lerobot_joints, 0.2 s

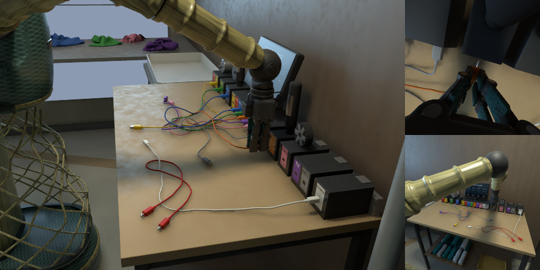R joints 117 42 31 76 -57 -60 8, 858 -490 49, 0 0 -100, 9 -100 0, 12. Torso joints 660. Base. Camera 564 -1401 523, 13 89 -43, 99 -13 2
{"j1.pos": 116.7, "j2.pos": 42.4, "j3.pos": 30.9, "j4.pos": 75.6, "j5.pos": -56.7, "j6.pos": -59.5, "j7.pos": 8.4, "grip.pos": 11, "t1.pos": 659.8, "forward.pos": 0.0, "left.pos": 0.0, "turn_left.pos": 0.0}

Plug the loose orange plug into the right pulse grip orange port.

{"j1.pos": 116.4, "j2.pos": 42.0, "j3.pos": 31.1, "j4.pos": 75.1, "j5.pos": -56.5, "j6.pos": -59.6, "j7.pos": 8.3, "grip.pos": 0, "t1.pos": 659.8, "forward.pos": 0.0, "left.pos": 0.0, "turn_left.pos": 0.0}
